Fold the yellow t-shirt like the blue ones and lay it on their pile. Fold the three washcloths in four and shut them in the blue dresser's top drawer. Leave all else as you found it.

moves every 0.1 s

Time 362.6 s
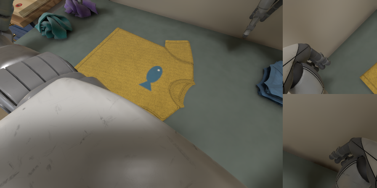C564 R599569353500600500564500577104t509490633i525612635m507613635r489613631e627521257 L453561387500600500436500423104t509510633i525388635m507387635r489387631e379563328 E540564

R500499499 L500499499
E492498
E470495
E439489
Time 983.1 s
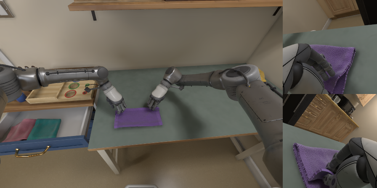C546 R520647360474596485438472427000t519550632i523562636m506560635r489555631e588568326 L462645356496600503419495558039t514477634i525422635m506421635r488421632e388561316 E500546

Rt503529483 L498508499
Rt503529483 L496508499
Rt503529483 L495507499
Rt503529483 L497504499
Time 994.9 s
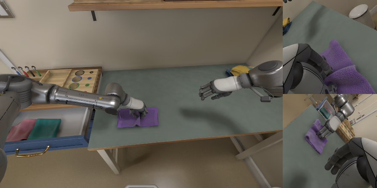C546 R585611349490595530401488504039t514523634i525579635m507579635r489579631e648530265 L495650347501600505400502495007t518454630i524434634m507429634r489429632e392569318 E500546

Lt501484493r500503500
L499502498t500488495i499510497r500503500
Lt499495499i499507499m500503500r500503500
Lt499499500i499504499m500502500r500503500
Lt498502502i500503500m500501501
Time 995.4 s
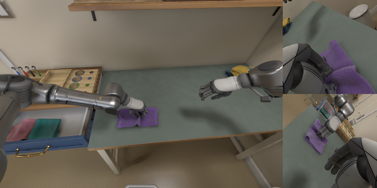C546 R585611349490595530401488504039t514523634i525579635m507579635r489579631e648530265 L495650347501600506400502495005t518454631i524434634m507431634r489434632e392569318 E500546

R499499499 Lt498502501i500502499
Lt498506502i501500500r500499500
Lt498510503i501499501m500501501
Lt499505502i500499501m500500501r500501500
Lt500495499i499503500m500502500r500502500
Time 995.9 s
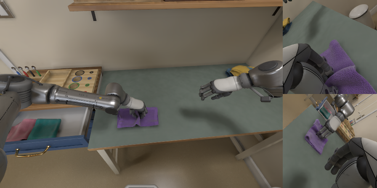C546 R585611349490595530401488504039t514523634i525579635m507579635r489579631e648530265 L495650347501600506400502495011t517460633i525435635m507432635r489434632e392569318 E500546

Lt501486496i499506498m500504498r500503500
L499502499t502479492i499511496m500507497
Lt502480492i499512496r500502500
Lt503472486i498517493m499509497
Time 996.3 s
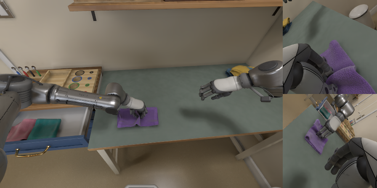C546 R585611349490595530401488504039t514523634i525579635m507579635r489579631e648530265 L495650347501600505400502495005t518456632i524436634m507434634r489436632e392569318 E500546

L498502498t503470484i498518492m499510496
Lt503470484i498519492r500502499
Lt503470484
Lt503470484m500510496
Lt503470484
L499503498t503470484i496519492
Lt503470484r500501500
Lt503470484
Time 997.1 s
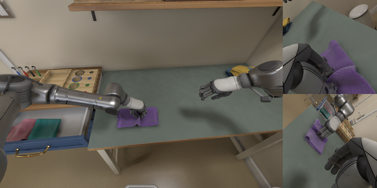C546 R585611349490595530401488504039t514523634i525579635m507579635r489579631e648530265 L495650347501600506400502495003t518455632i525436634m507434634r489438631e392570318 E500546

Lt503470484
Lt503470484m499510496
L499502499t503470483
Lt503470483
L499499499t503469484
L499491499t503470484
L500485499t504469484i497520492r500501500
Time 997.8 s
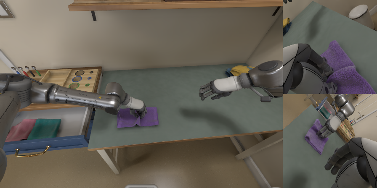C546 R585611349490595530401488504039t514523634i525579635m507579635r489579631e648530265 L495649347501600505400501495003t518454632i525436634m506435634r489439631e391568318 E500546

L500482499t504469483m500511496
L499481498t504469483
L499481498t504469483i498521491r500501500
L499481499t504469483
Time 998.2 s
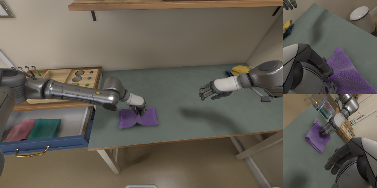C546 R585611349490595530401488504039t514523634i525579635m507579635r489579631e648530265 L495641347501600506400501495002t518455632i525436635m507435634r489439631e390563318 E500546

L499482499t504468483r500501500
L499482499t504468483
L499482499t504468483
L499481499t504468483r500501500
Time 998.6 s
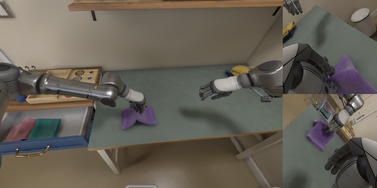C546 R585611349490595530401488504039t514523634i525579635m507579635r489579631e648530265 L495634347501600506400501495002t518454632i527437635m507435635r489440631e389558318 E500546

L499481499t504468483
L499482499499500501500t504468482m499512495
L499482499t504468482
L499481499t504468482
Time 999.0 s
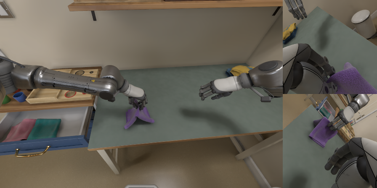C546 R585611349490595530401488504039t514523634i525579635m507579635r489579631e648530265 L495627347500600505400501495002t518454632i527437635m507435635r489441631e389552319 E500546

L499482498t504468482
L499482499t504468482
L498482499t504468482e500484500
L498481499t504468482
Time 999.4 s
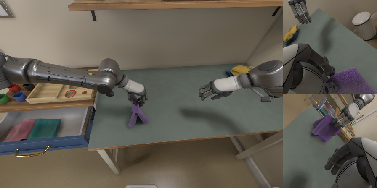C546 R585611349490595530401488504039t514523634i525579635m507579635r489579631e648530265 L495619347500600505400500495002t518454632i527437635m507435635r489441631e388547318 E500546

L499481499t504468482
L499485499t504468482
Lt504468482
Lt504468482
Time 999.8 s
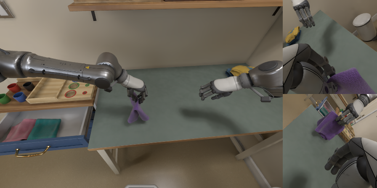C546 R585611349490595530401488504039t514523634i525579635m507579635r489579631e648530265 L495613347500600505400500495002t518454632i527437635m507435635r489441631e388543318 E500546

Lt504468482
Lt504468482
Lt504468482
Lt504468482
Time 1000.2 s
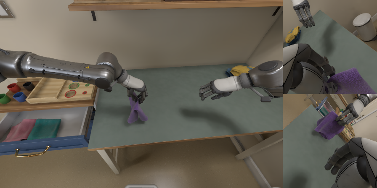C546 R585611349490595530401488504039t514523634i525579635m507579635r489579631e648530265 L495613347500600505400500495002t518454632i527437635m507435635r489441631e388543318 E500546

Lt504468482
L498499498t504468482
Lt504468482
L499499499t504468482
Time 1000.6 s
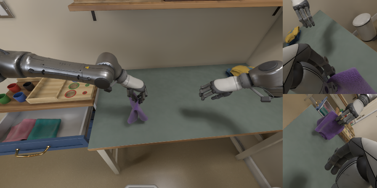C546 R585611349490595530401488504039t514523634i525579635m507579635r489579631e648530265 L494613347500600505400500495002t518454632i527437635m507435635r489441631e388543318 E500546

Lt504468482
Lt504468482
Lt504468482
Lt504468482
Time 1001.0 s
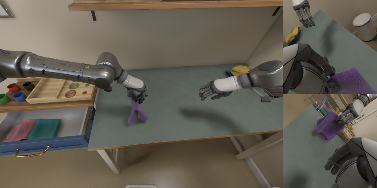C546 R585611349490595530401488504039t514523634i525579635m507579635r489579631e648530265 L494613347500600505400500495002t518454632i527437635m507435635r489441631e388543318 E500546

Lt504468482
Lt504468482
Lt504468482
Lt504468482
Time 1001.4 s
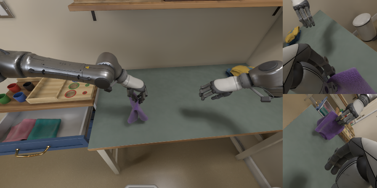C546 R585611349490595530401488504039t514523634i525579635m507579635r489579631e648530265 L494613347500600505400500495002t518454632i527437635m507435635r489441631e388543318 E500546

Lt504468482
Lt504468482
Lt504468482
Lt504468482
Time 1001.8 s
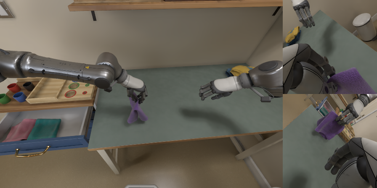C546 R585611349490595530401488504039t514523634i525579635m507579635r489579631e648530265 L494613347500600505400500495002t518454632i527437635m507435635r489441631e388543318 E500546

Lt504468482
Lt504468482
Lt504468482
Lt504468482
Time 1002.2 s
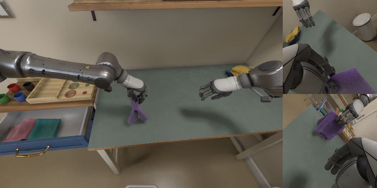C546 R585611349490595530401488504039t514523634i525579635m507579635r489579631e648530265 L494613347500600505400500495002t518454632i527437635m507435635r489441631e388543318 E500546

Lt504468482
Lt504468482
L492498500t504468482
L480495501t504468482
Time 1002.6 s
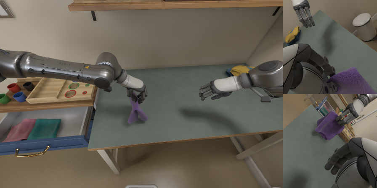C546 R585611349490595530401488504039t514523634i525579635m507579635r489579631e648530265 L493613347500600505400500495002t518454632i527437635m507435635r489441631e387542317 E500546

L471492501501500500500t504468482
L467492502t504468482
L468493502t504468482
L469494501500499501500t504468483
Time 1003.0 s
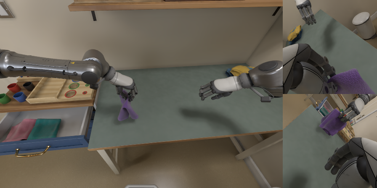C546 R586611349490595530401488504039t514523634i525579635m507579635r489579631e648530265 L481610348500600506400501495002t518454632i527437635m507435635r489441631e378539310 E500546

L470495501t504468483
L470495501t504468482e485492484
L470495501501500500500t504468482i494521491e485492483
L470496500t504468482e487494484
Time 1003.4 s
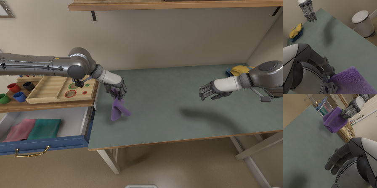C546 R586611349490595530401488504039t514523634i525579635m507579635r489579631e648530265 L468608349500600507400500494002t518454632i526436635m507435635r489441631e371536302 E500546

L470497499t504468482
L471497499t504468483
L471497499t504468483
L472498499501500501500t504468483
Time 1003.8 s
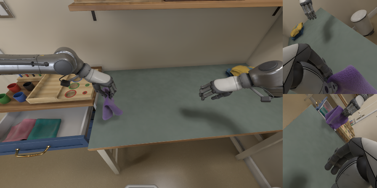C546 R586611349490595530401488504039t514523634i525579635m507579635r489579631e648530265 L456607349500600507400500494001t518454632i521435635m506437634r489441631e364534294 E500546

L472498498t504468483
L472498498t504468483
L472499498500499500500t504468483i500523491r500501500
L472500497t504468482
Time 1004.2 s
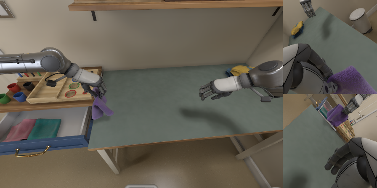C546 R586611349490595530401488504039t514523634i525579635m507579635r489579631e648530265 L444607349500600508400500494001t518454633i521435635m506437634r489441631e359534286 E500546

L473499495t504468482
L473500491501500501500t504467482i500524490e491494481
L473502487t504467482e492494481
L474503484t504467482m500510496e492495480
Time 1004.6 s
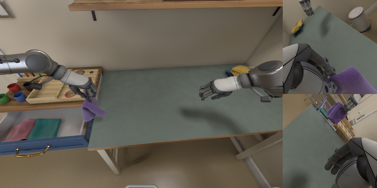C546 R586611349490595530401488504039t514523634i525579635m507579635r489579631e648530265 L433607346499600509400500493000t518454633i530439635m506437635r489442631e355531277 E500546

L473504483500501500500t504467482i491519491m499512495r500501500
L473504484t504467482i490518492
L473504486501501501500t504467482i492520491
L474505489t504468482i497523490m500511495
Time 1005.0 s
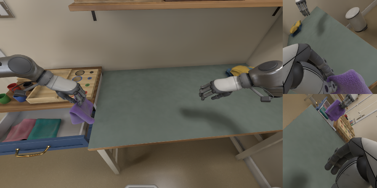C546 R586611349490595530401488504039t514523634i525579635m507579635r489579631e648530265 L421609340499599510400500495000t518453632i523436636m505438635r489443631e352530267 E500546

L473505493t504468482
L470505497t504468482
L467505499500499500500t504468482
L464506500t504468482
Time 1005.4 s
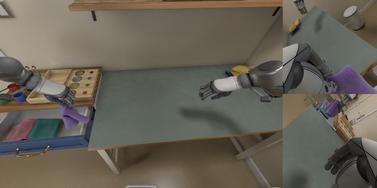C546 R586611349490595530401488504039t514523634i525579635m507579635r489579631e648530266 L410612338499599510400499495000t518453632i521436636m505439635r489443631e350529261 E500546

L464507501500499500500t504468482
L468508501t504468482
L474509501t504468482
L482510500500499501500t504468482
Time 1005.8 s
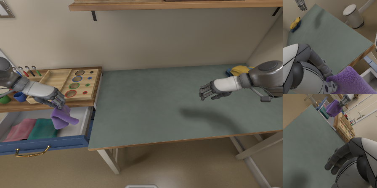C546 R586611349490595530401488504039t514523634i525579635m507579635r489579631e648530266 L395616339499599510400500494000t518453632i521436636m505439635r489443631e349530259 E500546

L490514500t504468482
L497519500500498500500t504468482
L503524501t504468482e501509511
L507529501500498500500t504468482e502510515
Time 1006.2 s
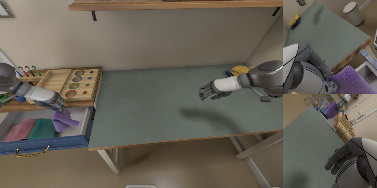C546 R586611349490595530401488504039t514523634i525579635m507579635r489579631e648530266 L393624340499599510400500492000t518453632i521436636m505439635r489443631e349533261 E500546

L507524501t504468482
L504512499t504468482
Lt504468482
Lt504468482
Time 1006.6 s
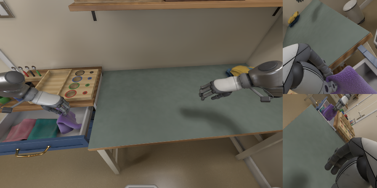C546 R586611349490595530401488504039t514523634i525579635m507579635r489579631e648530265 L395631340499600510400500491000t518453632i521436636m505439635r489443631e350535264 E500546

Lt504468482
Lt504468482
L500499500t504468482
L501499500t504468482
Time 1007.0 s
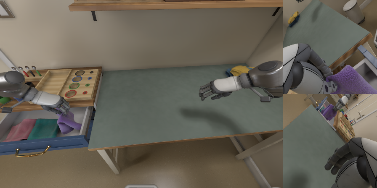C546 R586611349490595530401488504039t514523634i525579635m507579635r489579631e648530266 L394631340499599510400500491000t518453632i521436636m505439635r489443631e350535264 E500546

Lt504468482
Lt504468482
Lt504468482
Lt504468482
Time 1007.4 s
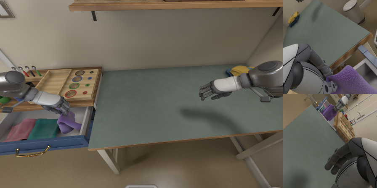C546 R586611349490595530401488504039t514523634i525579635m507579635r489579631e648530266 L395631340499599510400500491000t518453632i521436636m505439635r489443631e350536264 E500546

Lt504468482
Lt504468482
Lt504468482
Lt504468482
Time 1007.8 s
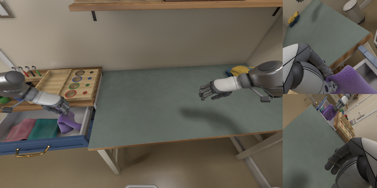C546 R586611349490595530401488504039t514523634i525579635m507579635r489579631e648530266 L395631340499599510400500491000t518453632i521436636m505439635r489443631e350536264 E500546

Lt504468482
Lt504468482
Lt504468482
Lt504468482
